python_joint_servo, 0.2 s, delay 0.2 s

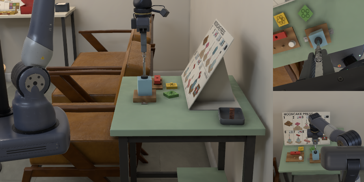R joints -14 22 76 0 82 30, 488 104 204, 0 0 -100, -28 -96 0, 16. Torso joints 420. Camera 94 -1392 566, 22 92 -33, 97 -24 -2
arm.servo_j([-0.238, 0.388, 1.321, -0.004, 1.430, 0.521])
arm.gripper.move(0.016)
torso.move(0.420)

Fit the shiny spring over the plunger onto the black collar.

arm.servo_j([-0.238, 0.394, 1.346, -0.004, 1.399, 0.521])
arm.gripper.move(0.012)
